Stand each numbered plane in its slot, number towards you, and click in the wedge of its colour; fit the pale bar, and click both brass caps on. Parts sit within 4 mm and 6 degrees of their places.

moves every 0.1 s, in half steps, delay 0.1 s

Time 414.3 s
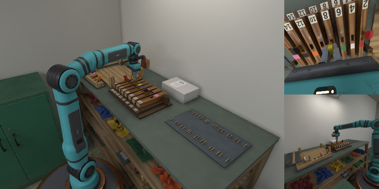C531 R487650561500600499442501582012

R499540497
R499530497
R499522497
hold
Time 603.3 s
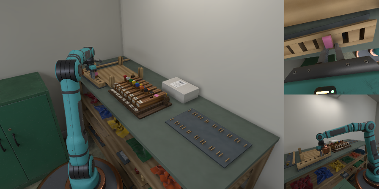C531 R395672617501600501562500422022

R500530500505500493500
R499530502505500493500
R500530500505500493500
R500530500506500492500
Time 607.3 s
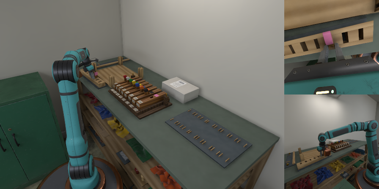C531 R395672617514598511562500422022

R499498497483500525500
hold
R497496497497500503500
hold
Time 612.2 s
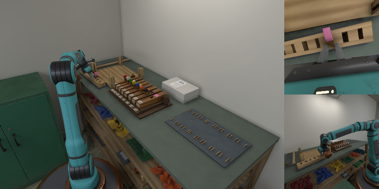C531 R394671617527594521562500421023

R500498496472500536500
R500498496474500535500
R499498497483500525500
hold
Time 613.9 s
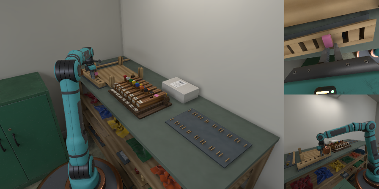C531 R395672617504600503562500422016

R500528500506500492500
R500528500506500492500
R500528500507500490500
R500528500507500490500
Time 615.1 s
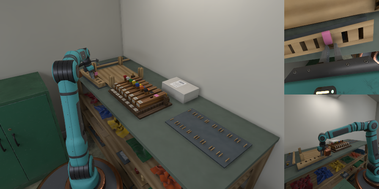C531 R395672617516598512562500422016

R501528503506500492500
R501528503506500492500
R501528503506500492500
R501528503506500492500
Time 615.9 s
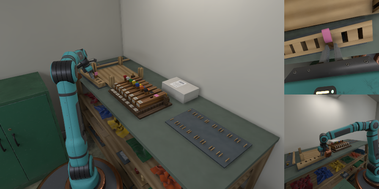C531 R395672617524595519562500421015

R503528503505500493500
R503528503505498493500
R503526503505498493500
R503526503506498492500
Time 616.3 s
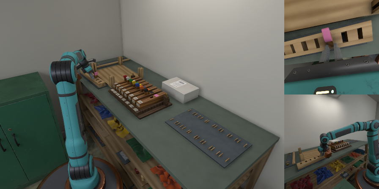C531 R395671617527594522562501421015

R503526503506498492500
R503526503506498492500
R503526503503498493500
R503526503502500494500
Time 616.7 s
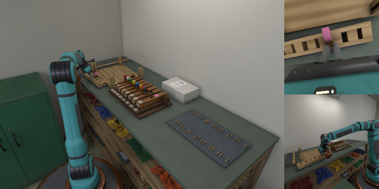C531 R395671617531592525562501421015

hold
hold
hold
R502512501489500511510
R500500500480498522507
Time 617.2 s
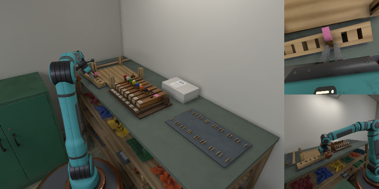C531 R395671617532591526562500421015

R500498500473498532500
R500498500474500537500
R501498498474500537500
R499496497474500535500
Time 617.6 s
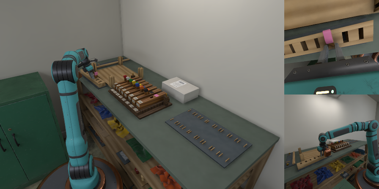C531 R395672617517598513562500422022

R499496497482500523500
R501496498491500511500
hold
hold
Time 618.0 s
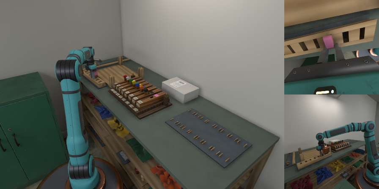C531 R395672617501600501562500422022

hold
R499516497
R500532496
R500530496501500498500
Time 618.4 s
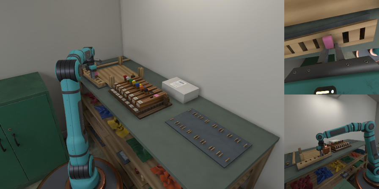C531 R395672617501600501562500422022

R502530496502500496478
R501530498503500493500
R501530498505500493500
R500530500506500492500
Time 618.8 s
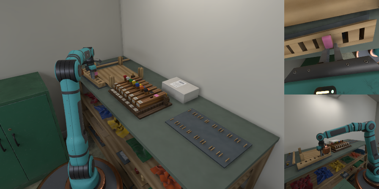C531 R395672617503600502562500422016

R500530500506500492500
R500530500506500492500
R500530500506500492500
R500528500506500492500
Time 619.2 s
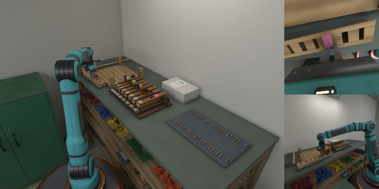C531 R395672617506600505563500422016

R500528500506500492500
R500528500506500492500
R500528500508500492500
R500528500508500491500
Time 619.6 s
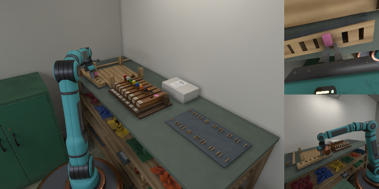C531 R395672617510599508563500422016

hold
R500528500506500492500
R502528501506500492500
R502528501507500490500
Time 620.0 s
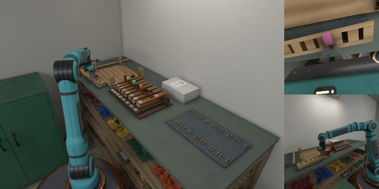C531 R395672617514598511563500422016

R502528501506500492500
R502528501506500492500
R502528501506500492500
R502528501506500492500
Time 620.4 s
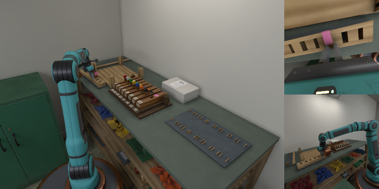C531 R395672617517597514563500422016

R502528501506500492500
R502528501506500492500
R502528501506500492500
R502528501506500492500
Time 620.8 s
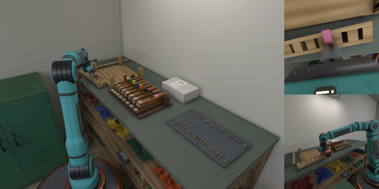C531 R395672617521596517563500422016

R502528501506500492500
R504528502506500492500
R504528502506500492500
R504528502505500493500
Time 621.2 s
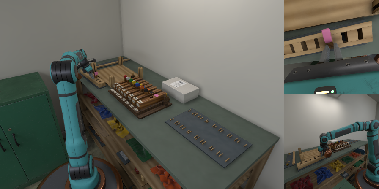C531 R395671617525595520563500422016

R504528502505500493500
R504526502505500493500
R504526502506500492500
R504526502506500492500
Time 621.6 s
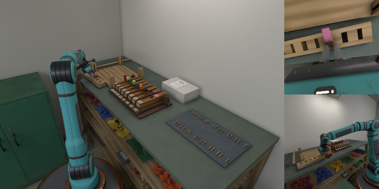C531 R395671617529593523563500422016

R504526502506500492500
hold
hold
hold
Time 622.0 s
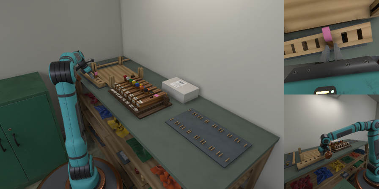C531 R395671617532591526563500422015

R502512501491502511510
R500500500481502524507
R501498498472500534500
R503498497472500536500
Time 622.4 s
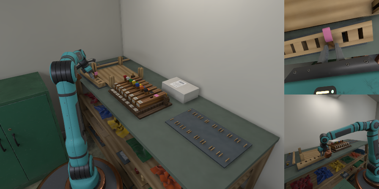C531 R394671617524595519562500422022

R502498496472500534500
R499498497473500532500
R499496497482500523500
hold
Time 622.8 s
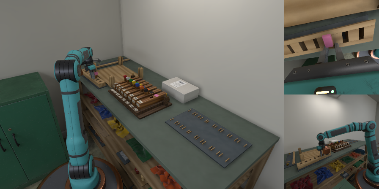C531 R395672617504600503563500422022

hold
hold
hold
hold
R499516497
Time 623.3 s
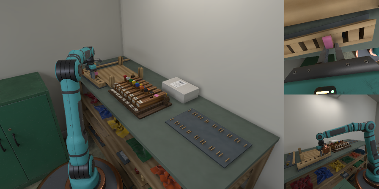C531 R395672617501600500562500422022

R499532497
R499532497501500498500
R499530497502500496478
R499530497504500495500
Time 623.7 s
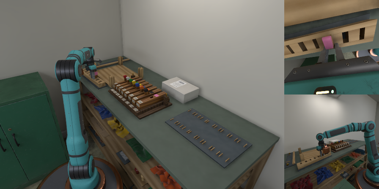C531 R395672617501600501562500422022

R498530499505500493500
R500530500505500493500
R500530500506500492500
R500530500506500492500
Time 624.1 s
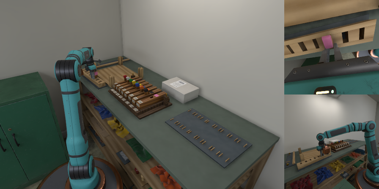C531 R395672617504600503562500422015

R500530500508500491500
R500530500508500491500
R500530500508500491500
R500530500507500490500
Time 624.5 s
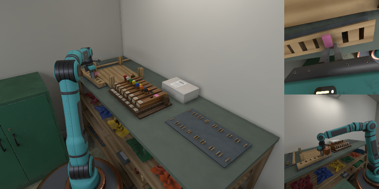C531 R395672617507600506562500422015

R500530500507500490500
R500530500507500490500
R500530500508500491500
R500530500508500491500
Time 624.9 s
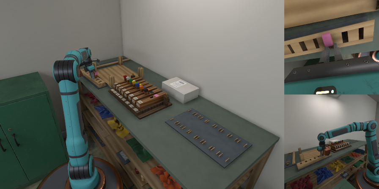C531 R395672617511599509562500422015

R502530501507500490500
R502530501506500492500
R502530501506500492500
R502528501506500492500
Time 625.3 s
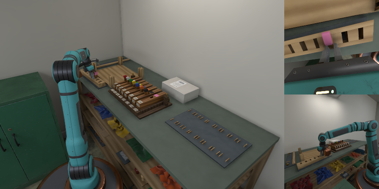C531 R395672617515598512562500422015

R502528501508500491500
R502528501508500491500
R502528501507500490500
R502528501506500492500
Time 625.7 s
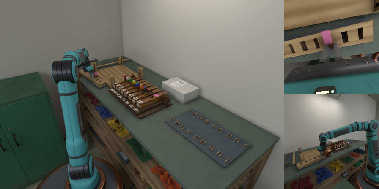C531 R395672617519597516562500422015

R502528501506500492500
R502528501506500492500
R502528501506500492500
R504528502506500492500
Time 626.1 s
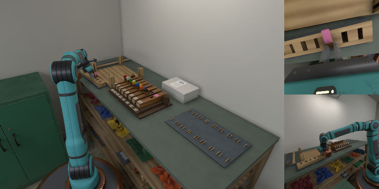C531 R395672617523595519562500422015

R503528503506500492500
R503528503506500492500
R503528503506500492500
R503528503506500492500
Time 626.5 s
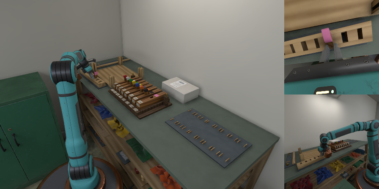C531 R395671617527594521562500422015

R503528503506500492500
R503528503506500492500
R503528503506500492500
hold
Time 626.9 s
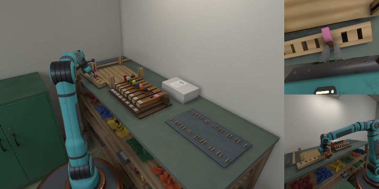C531 R395671617531592524562500422015

hold
hold
R502514501491500511510
R500500500481500524507
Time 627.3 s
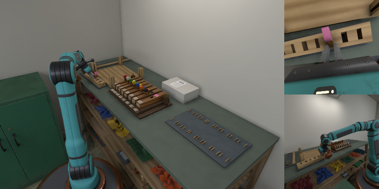C531 R395671617532591526562500422015

R500498500474500535500
R500500500472500536500
R501502498472500536500
R501502498474500535500
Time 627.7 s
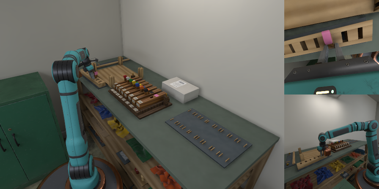C531 R395672617514598511562500422022

R500496496483500525500
hold
R497496497
hold
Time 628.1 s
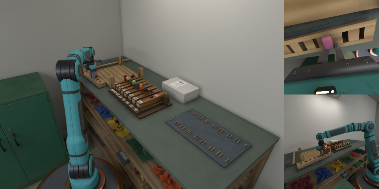C531 R395672617500600501562500422022

hold
R500516500
R500532500
R500530500501500498500
R500530500502500494478
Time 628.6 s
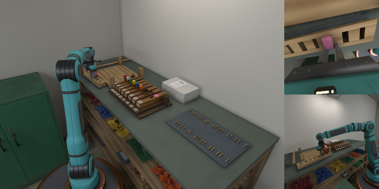C531 R395672617500600501562500422022

R500530500505500493500
R500530500506500492500
R500530500505500493500
R500530500505500493500
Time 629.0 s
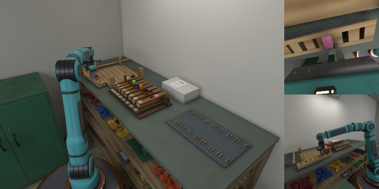C531 R395672617503600503562500422022

R502530501505500493500
R501530503506500492500
R501530503506498492500
R501530503507498490500
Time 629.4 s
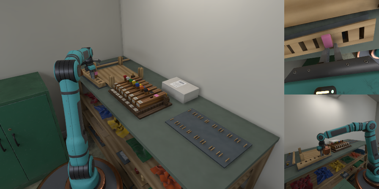C531 R395672617506600505562500422015

R501530503507498490500
R501530503507498490500
R501530503507498490500
R501528503507498490500
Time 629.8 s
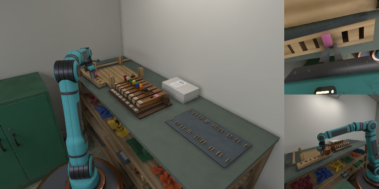C531 R395672617510599508562500422015

R501528503508498491500
R501528503507498490500
R500528504507498490500
R500528504507498490500
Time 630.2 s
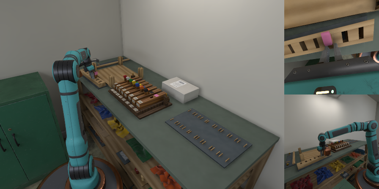C531 R395672617514598511562500422015

R502528505507498490500
R502528505507498490500
R502528505507498490500
R502528505507498490500
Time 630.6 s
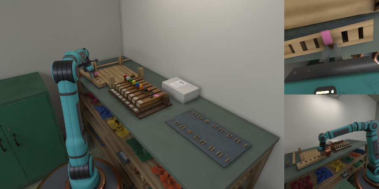C531 R395672617518597514562500422015

R502528505508498491500
R502528505508498491500
R502528505507498490500
R502528505506498492500
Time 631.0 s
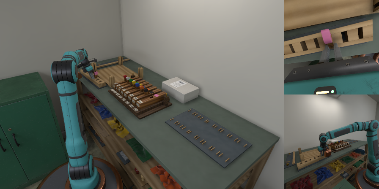C531 R395672617522596517562500422015

R502528505506498492500
R502528505506498492500
R502528505507498490500
R502526505507498490500
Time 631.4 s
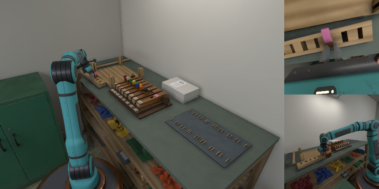C531 R395672617525595520562500422015

R502526505507498490500
R504526506506498492500
R504526506506498492500
R504526506506498492500
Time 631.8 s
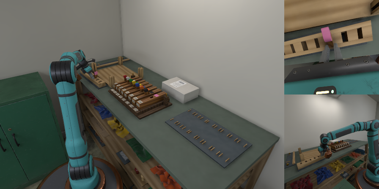C531 R395671617529593523562500422015

hold
hold
hold
R503512503492500509510
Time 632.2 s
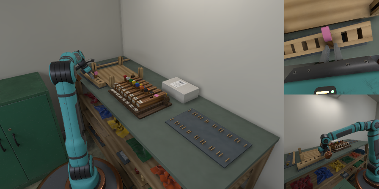C531 R395671617532591525562500422015

R501500503482500521507
R499498502475498533500
R500498500472498534500
R501498498472500536500
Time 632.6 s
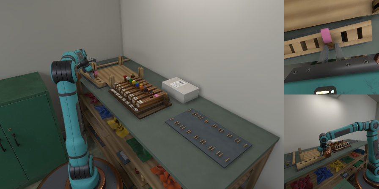C531 R394672617522596517562500422022

R499498497474500535500
R499496497483500525500
hold
hold
